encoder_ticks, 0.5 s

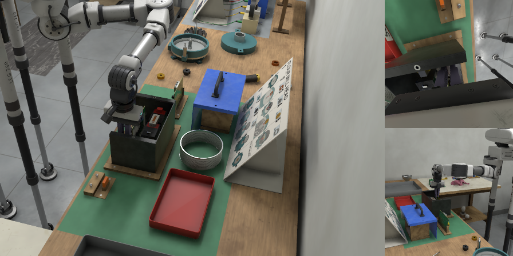R joints -38 98 97 122 87 80 -7, 616 -160 103, 0 0 -100, -97 -23 0, 8. Torso joints 640. Base. Camera 1191 -964 967, -30 71 -64, 90 44 7
1621,3162,3149,3440,3035,2958,1967,8,640,0,0,2048

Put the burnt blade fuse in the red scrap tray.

1608,3213,3061,3432,2946,3007,1984,0,641,0,0,2048
